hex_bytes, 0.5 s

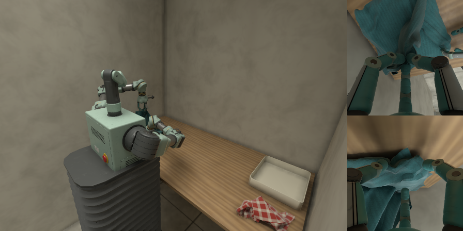R -231 669 1208, -39 84 38, -91 -28 -32, 69, tips 0 -42 147, 37 21 147, -37 21 147. L -257 471 1358, 0 98 21, 76 14 -63, 2, tips 0 11 144, 8 -4 142, -7 -3 142. Base. Camera 1531, 1 36 93, 100 -2 0

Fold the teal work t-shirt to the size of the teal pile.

87272977C8357E586382C8008008008008008008008008008A191F7EC7E8808877E4780080080080080080080080080080083885D
